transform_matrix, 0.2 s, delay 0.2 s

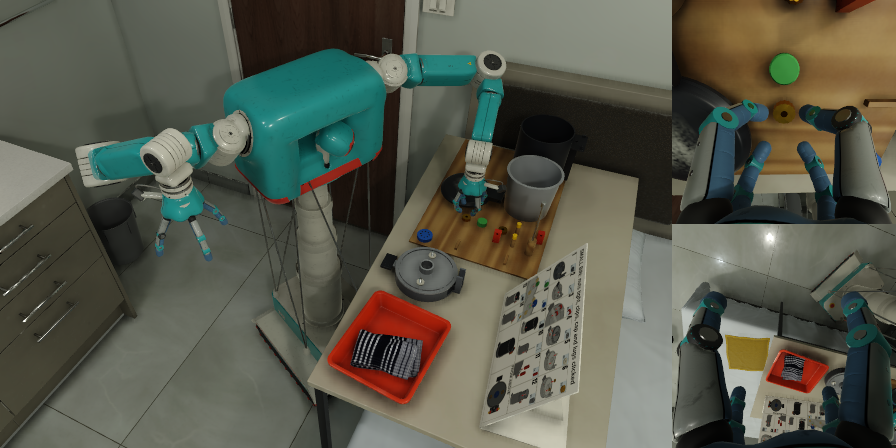R 320 -494 450, 0 0 -100, 0 100 0, 126, tips 0 -73 123, 72 0 123, 0 72 123, -72 0 123. L 348 364 65, 1 -1 -100, 95 -30 1, 43, tips 0 28 123, 29 0 123, 0 -28 123, -29 0 123. Base. Camera 1149 -697 1239, -59 40 -70, 59 81 -3
right matrix: -1.000 0.000 -0.001 0.320 0.000 1.000 0.000 -0.494 0.001 0.000 -1.000 0.450; gripper: 0.126; thumb: 0.000 -0.073 0.123; index: 0.072 0.000 0.123; middle: 0.000 0.072 0.123; ring: -0.072 0.000 0.123
left matrix: 0.305 0.952 0.005 0.348 0.952 -0.305 -0.009 0.364 -0.007 0.008 -1.000 0.065; gripper: 0.043; thumb: 0.000 0.028 0.123; index: 0.029 0.000 0.123; middle: 0.000 -0.028 0.123; ring: -0.029 0.000 0.123
base: 0.000 0.000 0.000

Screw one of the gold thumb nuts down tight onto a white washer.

left matrix: 0.305 0.952 0.003 0.347 0.952 -0.305 -0.009 0.363 -0.008 0.005 -1.000 0.025; index: 0.028 0.000 0.123
